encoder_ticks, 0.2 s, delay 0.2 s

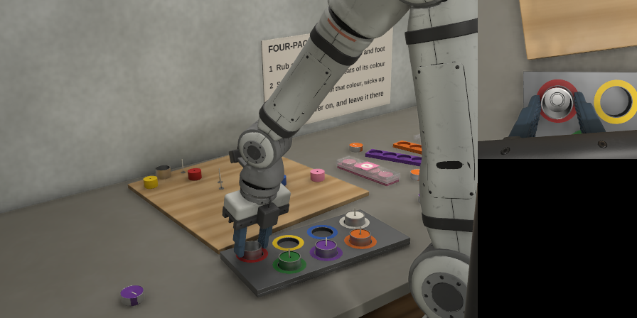R joints -17 4 138 -12 24 28, 431 96 37, 27 0 -96, 0 -100 0, 42. Torso joints 351. Base. Camera -315 558 529, 81 -48 -35, -53 -84 -6
1851,2092,3614,1914,2318,2363,42,351,0,0,2048

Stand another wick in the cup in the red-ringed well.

1851,2086,3610,1918,2328,2358,48,351,0,0,2048
